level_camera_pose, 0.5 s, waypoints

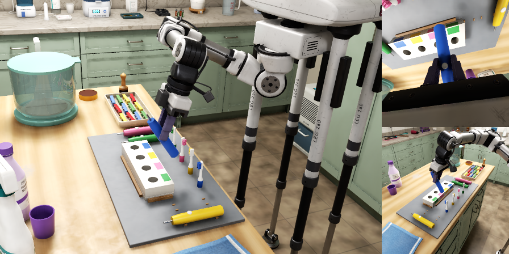R -45 523 985, -29 95 -11, 36 0 -93, 25. Camera 692, 3 45 89, 100 -6 0
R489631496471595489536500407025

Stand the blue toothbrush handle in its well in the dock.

R472633522433570476534501406000
